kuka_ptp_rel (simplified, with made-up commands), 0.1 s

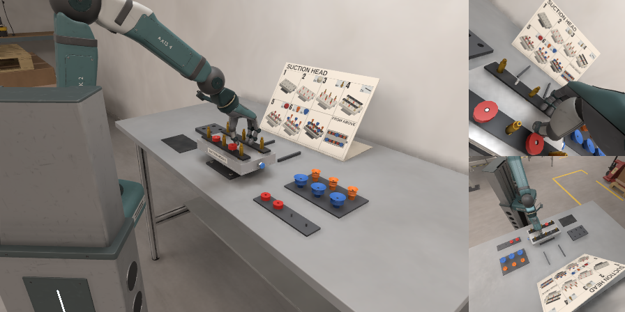R joints 56 1 129 13 0, 326 -367 105, 0 0 -100, 56 -83 0, 27, tips 19 28 124, 24 69 126, 6 70 125. Torso joints 529. Base. Camera -639 -385 511, 90 4 -43, 4 -100 -1

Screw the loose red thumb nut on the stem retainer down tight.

PTP_REL {A1 0.88, A2 -0.32, A3 0.39, A4 0.10, A5 0.09}
GRIP(24.8)
SET_thumb({thumb_x -0.1, thumb_y -2.1, thumb_z 0.2})
SET_base({forward -0.1, left 0.0, turn_left -0.05})
